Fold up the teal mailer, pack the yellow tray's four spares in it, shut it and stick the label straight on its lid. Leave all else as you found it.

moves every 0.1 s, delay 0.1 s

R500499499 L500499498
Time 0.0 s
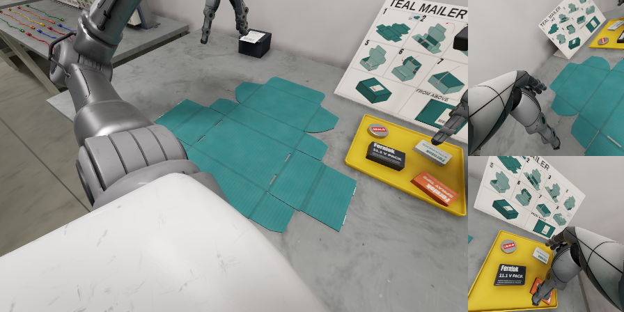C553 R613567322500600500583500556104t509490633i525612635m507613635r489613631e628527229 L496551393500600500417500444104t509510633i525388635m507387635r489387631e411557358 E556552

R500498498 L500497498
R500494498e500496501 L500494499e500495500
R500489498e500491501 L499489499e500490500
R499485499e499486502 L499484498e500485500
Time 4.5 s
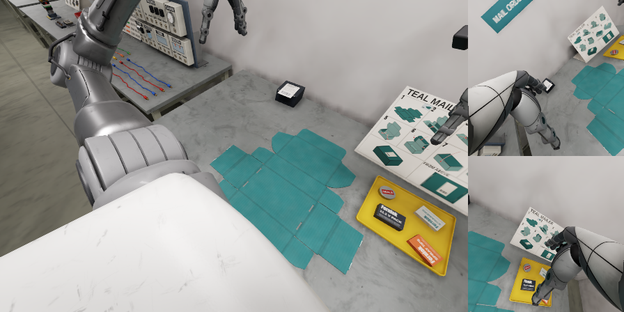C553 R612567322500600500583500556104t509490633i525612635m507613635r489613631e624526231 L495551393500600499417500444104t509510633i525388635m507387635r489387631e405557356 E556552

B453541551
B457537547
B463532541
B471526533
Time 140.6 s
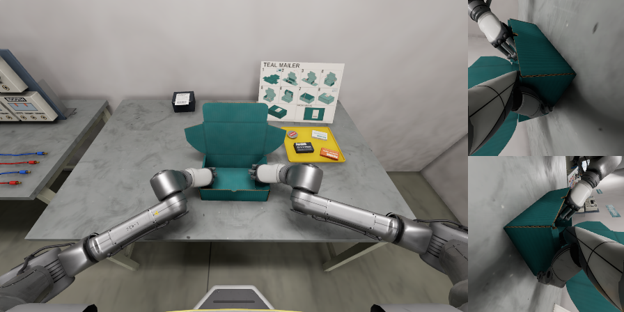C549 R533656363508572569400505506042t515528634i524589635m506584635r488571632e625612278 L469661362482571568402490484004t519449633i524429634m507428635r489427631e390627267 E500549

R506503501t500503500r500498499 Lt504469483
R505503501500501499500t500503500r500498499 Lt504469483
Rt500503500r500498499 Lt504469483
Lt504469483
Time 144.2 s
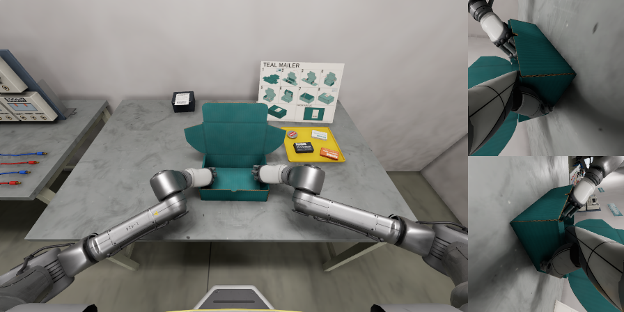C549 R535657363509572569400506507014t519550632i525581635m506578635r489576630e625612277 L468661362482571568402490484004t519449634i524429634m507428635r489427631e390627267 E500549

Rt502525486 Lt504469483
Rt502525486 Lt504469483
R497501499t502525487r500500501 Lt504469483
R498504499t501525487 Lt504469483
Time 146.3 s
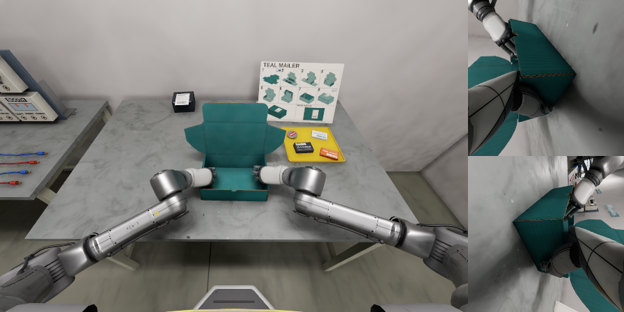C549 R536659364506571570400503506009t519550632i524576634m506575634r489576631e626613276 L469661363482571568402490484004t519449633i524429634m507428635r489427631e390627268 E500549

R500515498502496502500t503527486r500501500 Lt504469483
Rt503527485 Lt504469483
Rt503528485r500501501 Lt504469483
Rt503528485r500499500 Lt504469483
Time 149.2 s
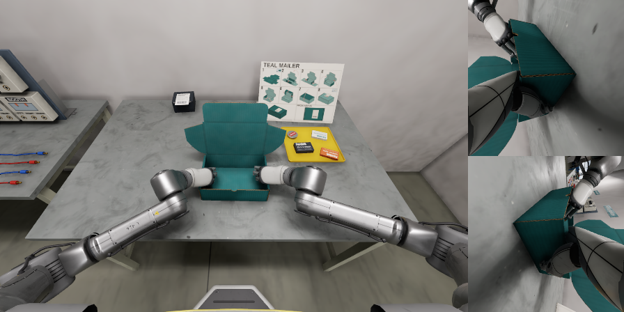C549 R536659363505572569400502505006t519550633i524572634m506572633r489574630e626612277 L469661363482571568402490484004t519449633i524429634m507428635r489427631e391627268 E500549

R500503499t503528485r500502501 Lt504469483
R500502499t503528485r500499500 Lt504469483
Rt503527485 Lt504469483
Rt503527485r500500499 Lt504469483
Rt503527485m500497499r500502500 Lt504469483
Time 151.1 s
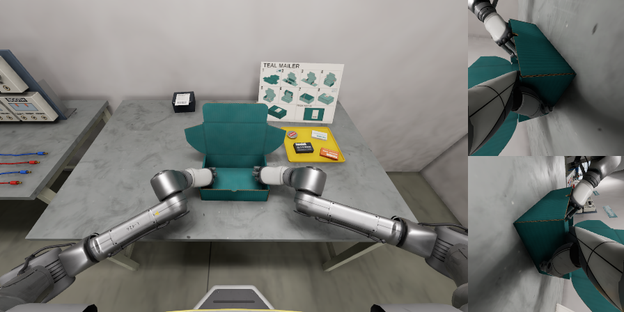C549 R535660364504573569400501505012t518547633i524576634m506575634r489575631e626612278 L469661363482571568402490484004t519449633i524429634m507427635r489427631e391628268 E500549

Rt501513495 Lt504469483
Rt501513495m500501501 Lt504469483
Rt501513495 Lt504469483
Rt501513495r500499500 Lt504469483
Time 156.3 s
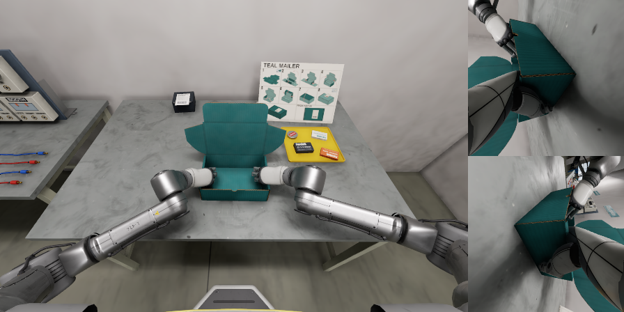C549 R535660363504575567400501504015t518546634i524577634m506576635r489576631e627611279 L469661363482571568402490484004t519449633i524429634m507427635r489427631e391628268 E500549

Rt501512495 Lt504469483
Rt501512495 Lt504469483
Rt501512495r500501500 Lt504469483
Rt501512495 Lt504469483
Rt501512495 Lt504469483
Rt501512495r500499500 Lt504469483
Rt501512496 Lt504469483
Rt501513496 Lt504469483
Rt501513496r500501500 Lt504469483
Rt501513495 Lt504469483
Rt501512495 Lt504469483
Rt501512495r500499500 Lt504469483
Rt501512495 Lt504469483
Rt501512495 Lt504469483
Rt501512495r500501500 Lt504469483
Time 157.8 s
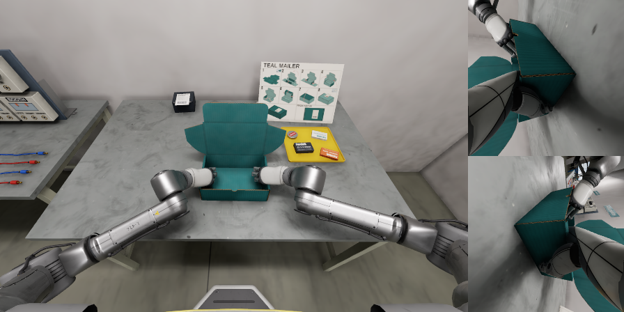C549 R535660363504575567400501504015t518546634i524577634m506576635r489576631e627611279 L469661363482571568402490484004t519449633i524429634m507427635r489427631e391628268 E500549

Rt501512495 Lt504469483
Rt501512495 Lt504469483
Rt501512496r500499500 Lt504469483
Rt501513496 Lt504469483
Rt501513496 Lt504469483
Rt501513495r500501500 Lt504469483
Rt501512495 Lt504469483
Rt501512495 Lt504469483
Rt501512495r500499500 Lt504469483
Rt501512495 Lt504469483
Rt501512495 Lt504469483
Rt501512495r500501500 Lt504469483
Rt501512495 Lt504469483
Rt501512495 Lt504469483
Rt501513496r500499500 Lt504469483
Rt501513496 Lt504469483
Rt501513496 Lt504469483
Rt501514494i500499500m500499499r500501500 Lt504469483
R503515501t503524489i500493499m500496499r500501500 Lt504469483
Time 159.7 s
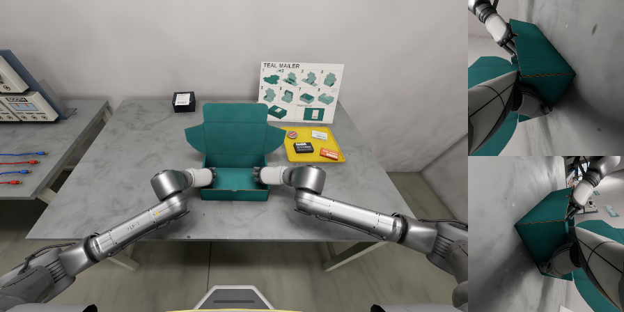C549 R535660363504575567400501504014t518546634i524577634m506576634r489575631e627611279 L469661363482571568402490484004t519449633i524429634m507427635r489427631e391628268 E500549

R503513501t504531483i499488497m500494498r500499500 Lt504469483
Rt504531483r500497500 Lt504469483
Rt504533483i499488497m500493498r500496499 Lt504469483
R500501501500500500500t504532483r500496499 L500500501500500500500t504469483
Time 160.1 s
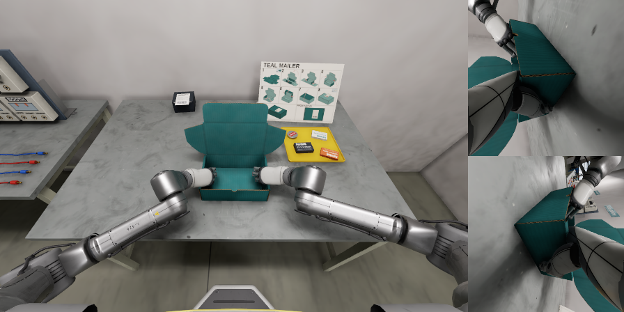C549 R535660363504574567400502505011t518548633i524575634m507574634r489574631e627611279 L469661363482571568402490484004t519449633i524429634m507428635r489427631e391628268 E500549

Rt504532483r500498500 Lt504469483
Rt503530484r500497500 Lt504469483
R499501496t503530484m500495499 Lt504469483m499510497
Rt503530484 Lt504469483
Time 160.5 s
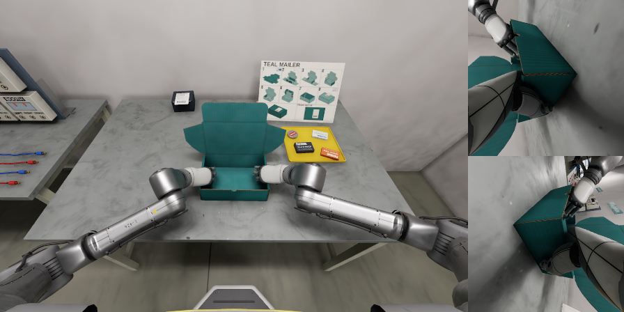C549 R536660362506576565400503506004t519551633i524571633m507572633r489572631e627610278 L469661362482572567402490485004t519449634i524429634m507428635r489427631e390626267 E500549

R499503497504498502500t503530484 L502502499t504469483
R499509497508496503500t503530484r500498500 L501506500505498501500t504469483
R500514497512495503500t503530484r500499500 L501509501507498502500t504469483
R501513496510495502500t504531483i499492498r500501500 L501510501506498502500t504469483
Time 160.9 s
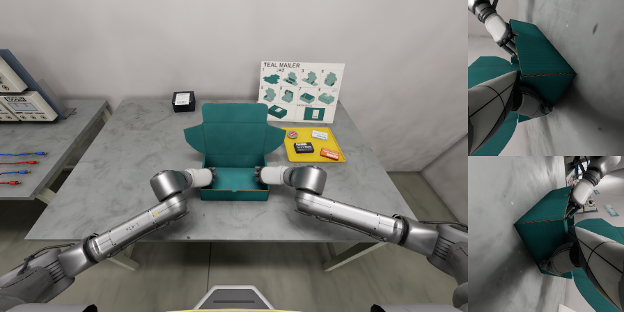C549 R536660363504572569400501505004t518549634i524569633m507570634r489571631e627612277 L469661363481569569402490483004t519449634i524429634m506428635r489427631e391628267 E500549

R501511497508495502500t504532483r500502500 Lt504469483
R501508498t504532483 Lt504469483
R501506497t504532483r500499500 L500510501t504469483
R500505497t504532483r500497499 Lt504469483
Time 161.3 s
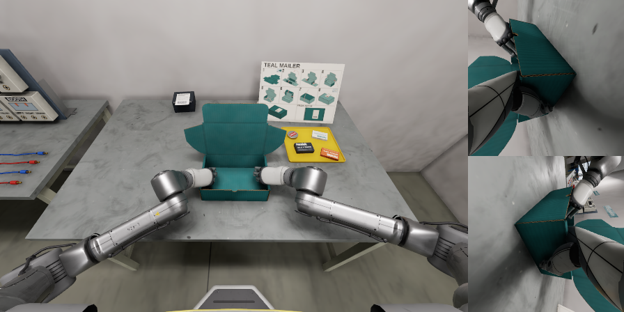C549 R536660363504573568400502505004t518549634i524570634m507570634r489573631e627611277 L469661362481570568402490484004t519449634i524429634m506428635r489427631e391628267 E500549

Rt504532483 Lt504469483
Rt504532483r499500500 Lt504469483
Rt504532482 Lt504469483
Rt504532482 Lt504469483
Rt504532482 Lt504469483
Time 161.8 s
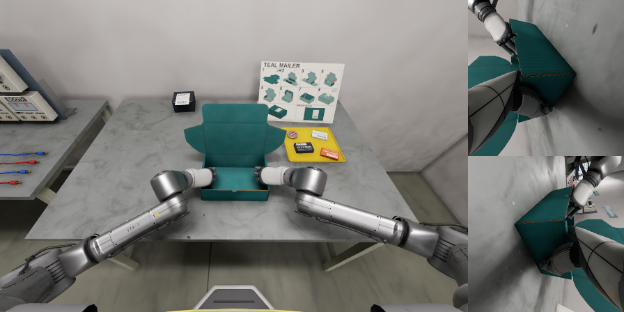C549 R536659363504572569400502505004t518550634i524570634m507570634r489572631e627612277 L469661362481570569402490483004t519449634i524429634m506428635r489427631e391628267 E500549

Rt504532483r501500500 Lt504469483
Rt504532483 Lt504469483
Rt504532482 Lt504469483
Rt504532482 Lt504469483
Rt504532482 Lt504469483
Rt504532482 Lt504469483
Rt504532483 Lt503476488i499509497m500508497r500503499
R500507498t504532483 L500506501t501492497i500503499m500503499r500501500
R500508498508496502500t504532482 L500503501t500501500i500499500m500499500r500499500
R500509498508496501500t504532482 L500502501
R500510498t504532483 L500502501505499501500
Rt504532483 L501498500504504499500
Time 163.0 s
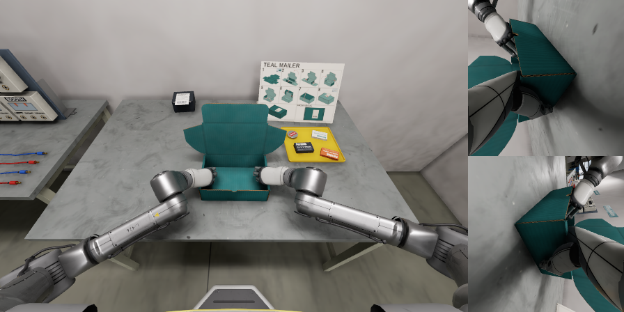C549 R536659363505572569400502505004t518550634i524570634m507570634r489572631e627612276 L469661362481569570402490483008t518452634i524428634m506426635r489426631e391628266 E500549

Rt504532483 L502493499502509496500t500501499i500498500m500498500r500497500
Rt504531483 L503490498501511493500t499506499i500493501m500494500r500494500
Rt504531483 L502485497500511493500t498514498i500488501m500491500r500490500
Rt504531483r500499500 L500473492496505495500t497522497i501486501m500489500r500489500
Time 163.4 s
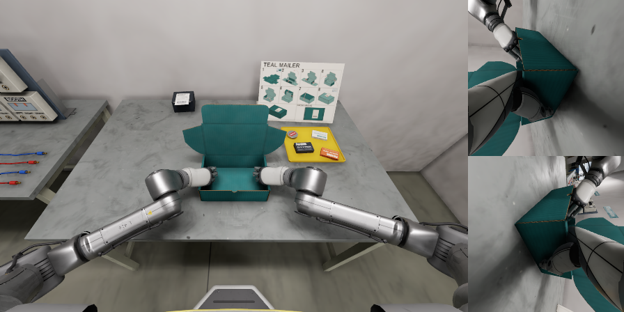C549 R535660362504573569400501504004t519551633i524571634m507571634r489572631e627611276 L470658361494570572400497495020t517460635i524424635m506423635r489422631e383621269 E500549

Rt504530483 L499461488491498497500t496527497i501486500m500489500r500489500
Rt503529483r500497499 L498462488487493498500t497518500i501487500m500489500r500489500
Rt503529483 L498470491485491499500t498511501i500488500m500489500r500489500
Rt503529484 L498476494485489499500t499503502i500493500m500493500r500493500
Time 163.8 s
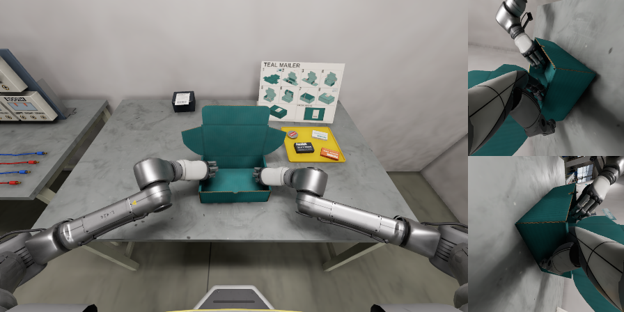C549 R535660362502572569400500502004t519552633i524572634m507573634r489573631e628611276 L470644357495579561400501491062t513485632i525406635m506409635r489407631e378613275 E500549

Rt503529484 L497479495485489498500i500498500m500497500r500498500
Rt503529484 L495482497485489496500i500501500m500501500r500501500
Rt503529484r500497499 L493486499486489494500i500502500m500502500r500502500
Rt503529484 L492489502487489492500i500503500m500503500r500503500
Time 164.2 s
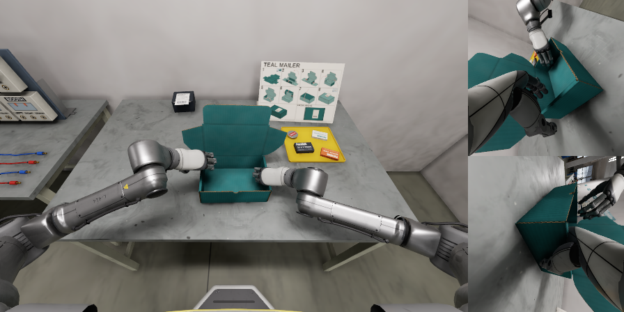C549 R535660362501572569400500502004t519552633i524572634m507573634r489573631e628610276 L467636354491590542403502475068t512487634i525402635m506404635r489403631e378609281 E500549

Rt503529484 L492490503487489491500i500503500m500503500r500503500
Rt503529484 L491492504488489490500i500503500m500503500r500503500
Rt503529484 L491494505489489489500i500503500m500503500r500503500
Rt503529484 L490495506490489489500i500503500m500503500r500503500e498502494
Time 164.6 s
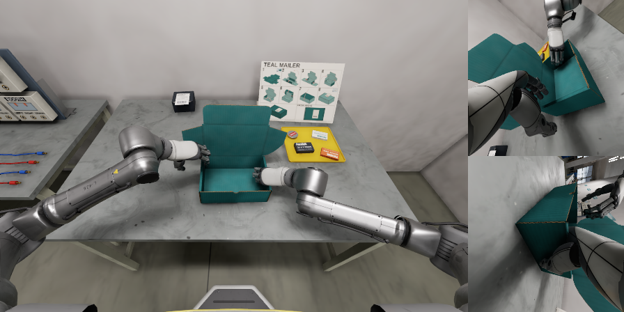C549 R535660362501572569400500501004t519552633i524572634m507573634r489573631e628610276 L464633355499597524409509459064t512487634i525405635m506408635r489407631e376607280 E500549

Rt503529484 L490495506490490489500i500503500m500503500r500503500
Rt503529484 L490496506490490488500i500503500
Rt503529484 L490496506490489488500i500503500
Rt503529484 L489497506490489488500i500503500
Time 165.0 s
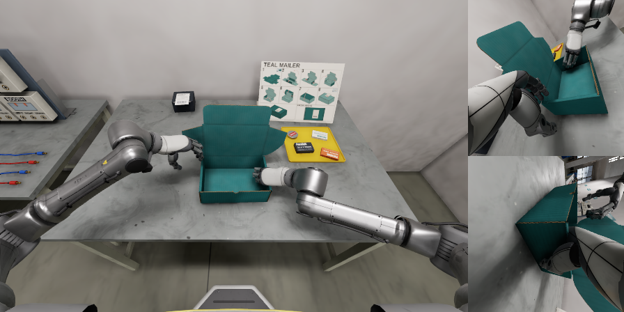C549 R535660362501572569400500501004t519552633i524572634m507573634r489573631e628610276 L460631357514599509419517444061t512487634i525409635m506411635r489410631e375607277 E500549

Rt503529484 L489497505490490488500
Rt503529484 L489497506491490489500
Rt503529483 L490497506491489489500
Rt503529483 L490497506490489488500
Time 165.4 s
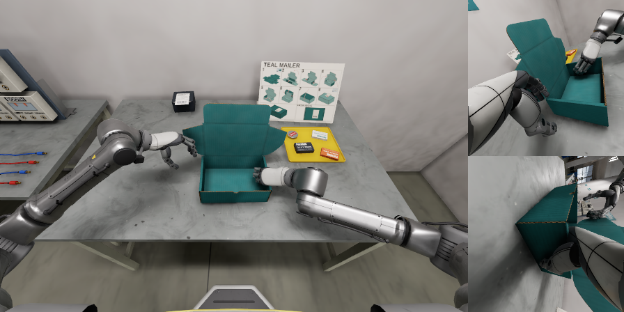C549 R535660362502572569400501502004t519552633i524572634m507573634r489573631e628610276 L456630360530595499432520429059t512487634i525411635m506411635r489410631e374608274 E500549

Rt503529483 L490497505490490488500
Rt503529484 L489498505490490488500
Rt503529484 L490498505490489488500
Rt503529484 L490497506490489488500
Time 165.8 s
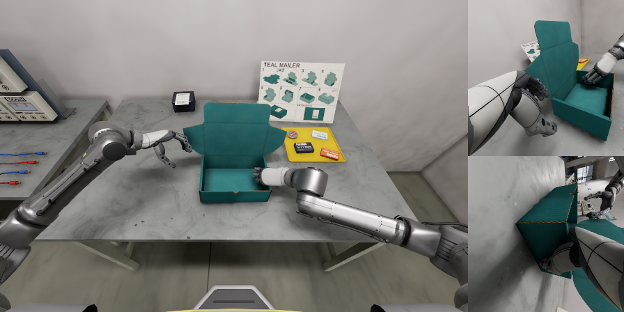C549 R535660362502572569400501502004t519552633i524572634m507573634r489573631e628610276 L452628362548588491448520417059t512487634i525411635m507412635r489411631e373610270 E500549

Rt503529483 L490497505490489489500
Rt503529483 L490498505490490489500
Rt503529484 L490498505490490488500
Rt503529484 L490498506490490488500
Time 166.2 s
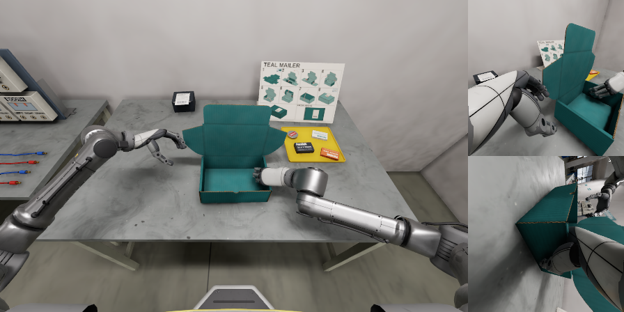C549 R535660362501572569400500502004t519552633i524572634m507573634r489573631e628610276 L448627364564576487465514408059t512487634i525412635m506412635r489411631e373612267 E500549

Rt503529484 L491498508491490488500
Rt503529484 L492498512491490487500
Rt503529484 L494499517491492487500
Rt503529484 L498500530492496487500
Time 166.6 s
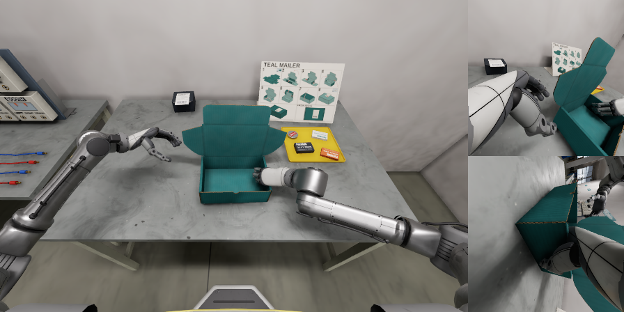C549 R535660362501572569400500501004t519552633i524572634m507573634r489573631e628610276 L445626368579561488480506402059t512487634i525412635m506412635r489411631e376614267 E500549

Rt503529484 L503501544494500487500
Rt503529484 L508502551497502487500
Rt503529484 L514503549498502489500
Rt503529484 L529506533499498493500
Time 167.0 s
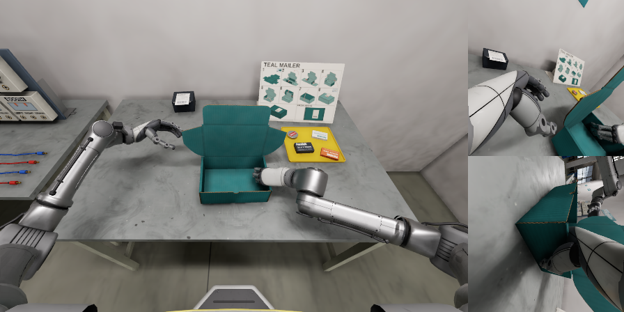C549 R535660362501572569400500501004t519552633i524572634m507573634r489573631e628610276 L447626387589542483480502402059t512487634i525412635m506412635r489411631e388614286 E500549

Rt503529484 L541508515500494497500
Rt503529484 L531506503
Rt503529484 L512501499501497500500
Rt503529484
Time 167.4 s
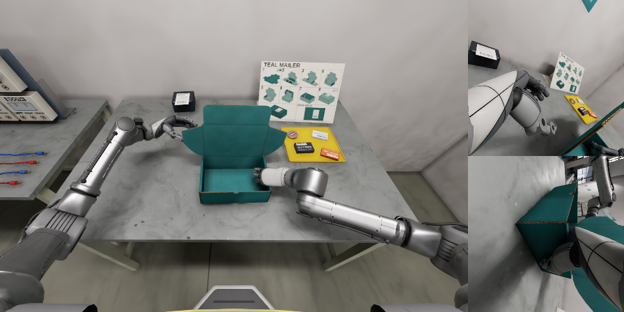C549 R535660362501572569400500501004t519552633i524572634m507573634r489573631e628610276 L459628393592538487485502401059t512487634i525412635m506411635r489410631e394618288 E500549

Rt503529484 L500500499
Rt503529484
Rt503529484
Rt503529484 L501500499
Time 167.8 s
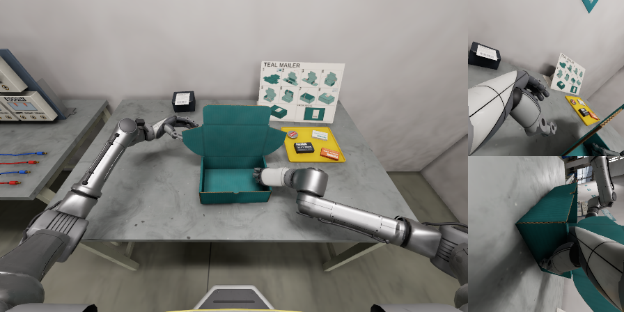C549 R535660362501572569400500501004t519552633i524572634m507573634r489573631e628610276 L459628393592538488486502401059t512487634i525412635m506411635r489410631e394618288 E500549

Rt503529484
Rt503529484 L501500499
Rt503529484
Rt503529484
Rt503529484
R501507500508501498500t503529484
R501506500508502496500t503529484 L499500499499500500500
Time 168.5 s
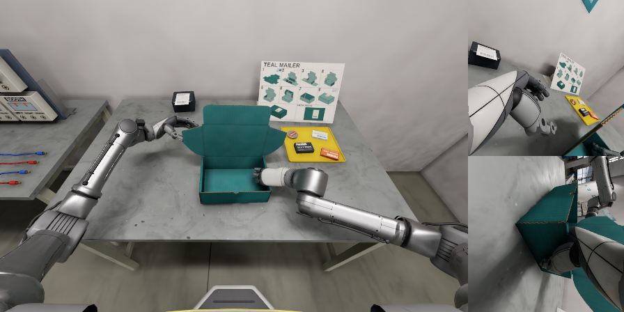C549 R535660362502572569400501502004t519552633i524572634m507573634r489573631e628611276 L459628393592538488486502401059t512487634i525412635m506411635r489410631e394618288 E500549

R500505500508503496500t503529484 L497500499
R500506500507503496500t503529484 L497500498499500500500
R500506500507502497500t503529484 L497500498
R501507500507502497500t503529484 L497499498499500501500
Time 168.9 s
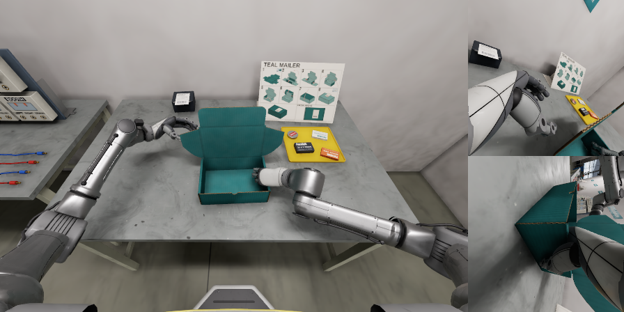C549 R535660362508571569400507505004t519552633i524572634m507573634r489573631e625613276 L458629393592537487486501401059t512487634i525412635m506411635r489410631e393618287 E500549

R501507500t503529484 L498499499
R501508500t503529484 L500500499499499500500
Rt503529484
Rt503529483 L501500500500500500500
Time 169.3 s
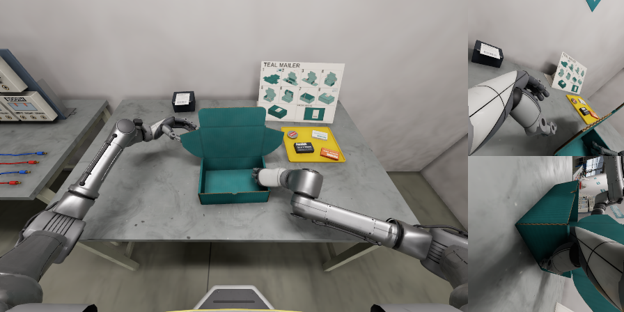C549 R535660362510571570401508506004t519552633i524572634m507573634r489573631e625614276 L457629393592538488487500401059t512487634i525412635m506411635r489410631e393618287 E500549

Rt503529483
Rt503529484
Rt503529484
Rt503529484
Rt503529483
Rt503529483 L500499500
Rt503529484
Rt503529484
Rt503529484
Rt503529483
R501509500t503529483 L500499498
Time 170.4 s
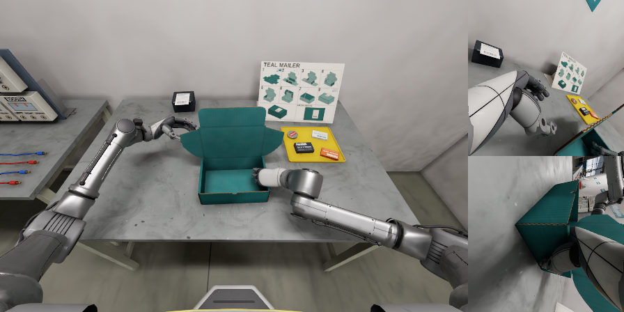C549 R535660362510571570401508506004t519552633i524572634m507573634r489573631e625614276 L457629393592538487486500401059t512487634i525412635m506411635r489410631e393617287 E500549

Rt503529484 L497499488500498500500
R501510500t503529483 L495499478500496500500
Rt503529483 L496499473500496500500
Rt503529483 L498500472500496499500
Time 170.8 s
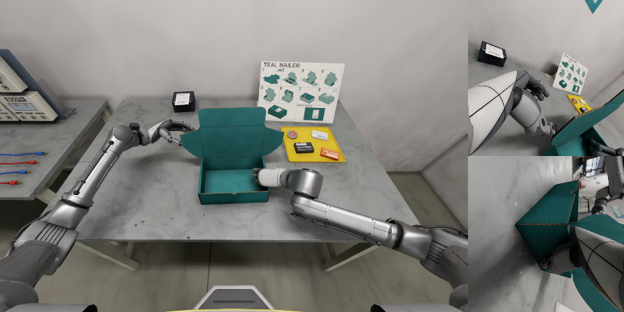C549 R535660362510571570401508506004t519552633i524572634m507573634r489573631e625614276 L455628386592538492491500400059t512487634i525412635m506411635r489410631e388620279 E500549

Rt503529483 L501502473500496499500
Rt503529483 L504503473500496500500
Rt503529484 L509504474500495500500
Rt503529484 L513503475500494499500
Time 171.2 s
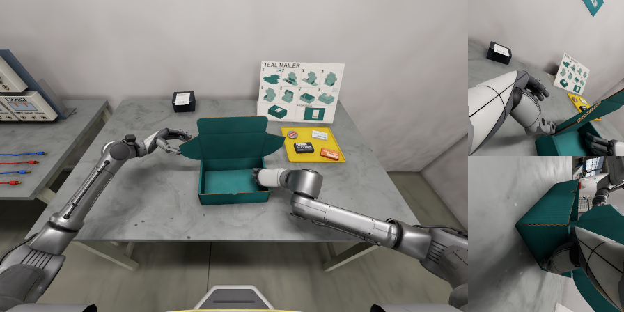C549 R535660362510571570400508506004t519552633i524572634m507573634r489574631e625614276 L456629375592538498498500400057t513485634i525412635m506411635r489410631e386624266 E500549

Rt503529484 L519499480500495499500t500503500
Rt503529483 L523495486500496500500t499504500
Rt503529483 L525491494t499505500
Rt503529483 L526489500
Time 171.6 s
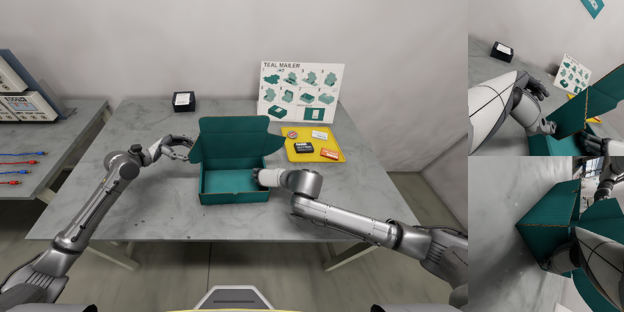C549 R535660362509570571400507506004t519552633i524572634m507573634r489573631e625614276 L464628369592538504504500400058t513486634i525412635m506411635r489410631e391630260 E500549

Rt503529484 L526488505
Rt503529483 L524488508t500499500i500502500m500502500r500502500
Rt503529483 L522490507t501495500i500505500m500505500r500505500
Rt503529483r500497500 L518493504
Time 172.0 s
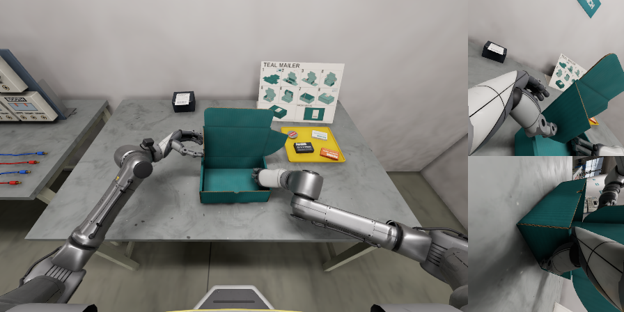C549 R535660362509569572400507506004t519552633i524572634m507572634r489572630e624615275 L473623371592538504504500400058t512488634i525414635m506413635r489412631e397632265 E500549

Rt503529484 L516495504t501495500i500505500m500505500r500505500
Rt503529484r500499500 L514497505t501495500i500505500m500505500r500505500
Rt503529484r500501500 L512499506m500505500r500505500
Rt503529484 L509500506t501495500i500504500m500505500r500505500
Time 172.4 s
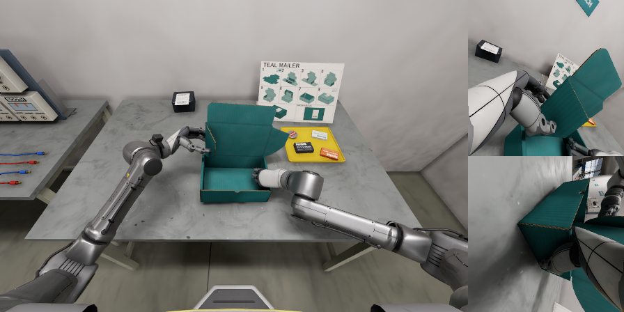C549 R535660362509569572400507505004t519552633i524572634m507572634r489572631e624615275 L479622373592538504504500400047t513484634i525420635m506420635r489419631e401633269 E500549

Rt503529484 L507501505t500501500i500504500m500505500r500505500
Rt503529484r500498500 L506501504i500504500m500505500r500505500
Rt503529484 Li500504500m500505500r500505500
Rt503529484r500499500 L502500501i500504500m500505500r500505500
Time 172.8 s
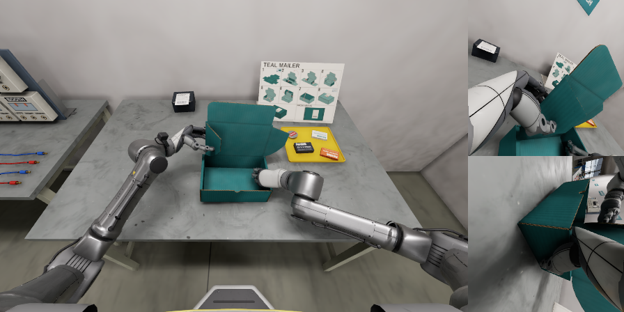C549 R535660362509569572400507506004t519552633i524572634m507572634r489572631e624615274 L481622375593538504504500400043t513485634i525425635m506426635r489425631e404634270 E500549

Rt503529484r500501500 L502500500i500504500m500505500r500505500
Rt503529484r500502500 L502501499i500504500m500505500r500505500
Rt503529484r500501500 L502501499i500504500m500505500r500505500
Rt503529484r500498500 Li500504500m500505500r500505500
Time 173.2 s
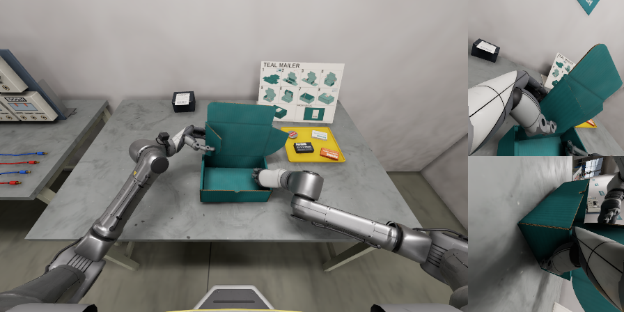C549 R535660362509569572400507506004t519552633i524572634m507572634r489573631e624615274 L482622375592538504504500400038t513485634i525430635m506433635r489431631e404634270 E500549

Rt503529484r500497499 Li500504500m500505500r500505500
Rt503529484r500498500 L501500500i500504500m500505500r500505500
Rt503529484r500501500 Li500504500m500505500r500505500
Rt503529484 Li500504500m500505500r500505500
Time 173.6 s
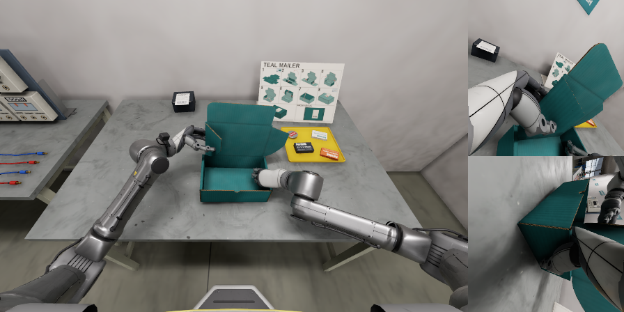C549 R535660362509569572400507506004t519552633i524572633m507572634r489572631e624615274 L482622375592538504504500400032t513485634i525435635m506439635r489438631e404634270 E500549

Rt503529484 Li500504500m500505500r500505500
Rt503529484r500499500 Li500505500m500500499r500505500
Rt503529484r500498500 Li500505500m500499499r500504500
Rt503529484 Li500505500r500500499
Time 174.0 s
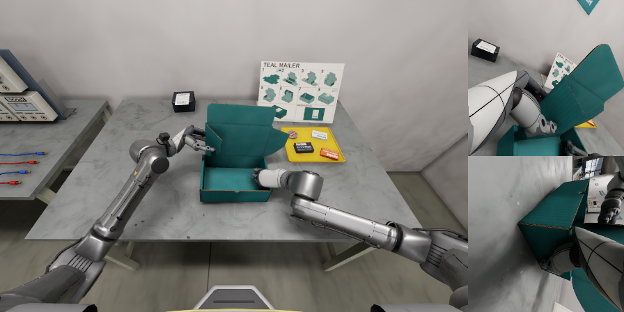C549 R535660362509569572400507506004t519552633i524572633m507572634r489572631e624615274 L482622375592538504504500400030t513487634i525440635m506440635r489442632e404634270 E500549

Rt503529484r500501500 Li500505500r500500499
Rt503529484r500502500 Lt502480498i499506497m500503499r500502499
Rt503529484 Lt503466494i497512494m500507497r500503499
Rt503529484r500498499 Lt504458489i496517491m499509496r500504498
